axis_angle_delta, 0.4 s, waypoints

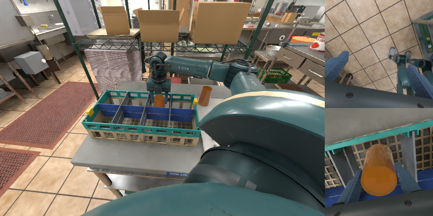R 459 -404 113, 1 0 -100, -77 -64 -1, 59. L 375 433 257, 0 0 -100, 0 -100 0, 110. Base. Head -45 42. Camera 89 -59 517, 53 -52 -67, -70 -71 0

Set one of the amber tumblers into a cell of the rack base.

right position: 0.0 0.0 -2.2; rotation: 0.26 0.63 -0.73 0.6; gripper: 5.3
left position: 0.0 0.0 0.0
base: 0.0 0.0 0.0
